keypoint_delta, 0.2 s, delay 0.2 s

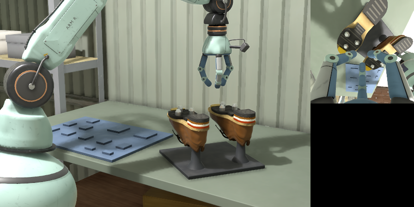R 190 266 1423, 0 100 0, -85 0 -52, 31, tips 0 -24 146, 20 12 146, -20 12 147. Base. Camera 1295, 0 23 97, 100 1 0

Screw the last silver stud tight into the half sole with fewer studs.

R467477486504500501497499496t500500500i500500500m500500500
